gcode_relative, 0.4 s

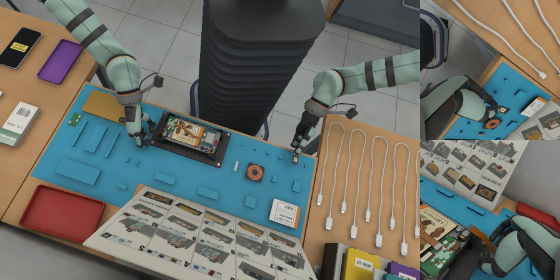R 359 -336 16, 15 40 -90, 94 -33 1, 9, tips 15 24 90, 15 55 91, 5 37 62. L 431 64 41, 86 -51 -6, 9 4 99, 0, tips 14 -35 104, 15 -44 105, 5 -38 52. Base. Camera 647 -244 724, -36 10 -93, 7 99 8

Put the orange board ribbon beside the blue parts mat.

T1 G91 G1 X0.5 Y-2.2 Z0.6 A0.0 B0.1 C1.0 S9.0
